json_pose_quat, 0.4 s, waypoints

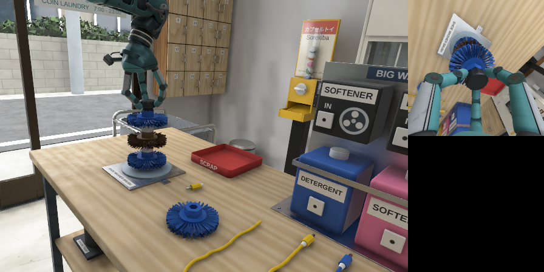R 594 173 214, 22 3 -97, 97 7 22, 39, tips 0 -26 151, 24 14 152, -25 15 152. Base. Camera 182 -497 366, 66 69 -30, 73 -68 7
{"arm": {"position": [0.594, 0.173, 0.214], "rotation": [0.074, 0.675, 0.729, 0.086], "gripper": 0.039, "thumb": [0.000, -0.026, 0.151], "index": [0.024, 0.014, 0.152], "middle": [-0.025, 0.015, 0.152]}, "base": [0.000, 0.000, 0.000]}

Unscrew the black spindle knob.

{"arm": {"position": [0.599, 0.173, 0.215], "rotation": [0.031, 0.272, 0.956, 0.110], "gripper": 0.025, "thumb": [0.000, -0.002, 0.140], "index": [-0.009, -0.005, 0.131], "middle": [0.007, -0.005, 0.131]}}
